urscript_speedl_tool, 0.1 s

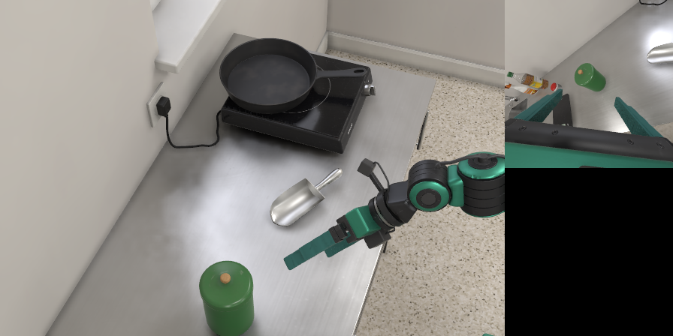R 73 1130 705, -70 71 -4, 58 60 55, 128. Camera 1377, -3 77 63, 100 4 0

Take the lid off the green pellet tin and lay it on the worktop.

speedl(in_tool([0.026, -0.062, 0.131, -0.20, 0.27, -1.12]), a=5)
rq_move(0)
